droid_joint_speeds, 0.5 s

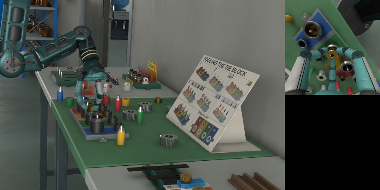R joints -10 -16 132 -44 -103 -114, 297 -46 883, 2 -6 -100, -33 94 -6, 27, tips 0 -22 152, 18 11 152, -19 11 152. Torso joints 729. Base. Camera -43 -1561 1296, 32 92 -23, 95 -31 6

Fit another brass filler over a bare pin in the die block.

[0.00, 0.00, 0.00, 0.00, 0.00, 0.00, 0.75, 0.000, -0.024, 0.006, 0.027, 0.018, 0.008, -0.025, 0.015, 0.008, 0.000, 0.000, 0.000, 0.000]
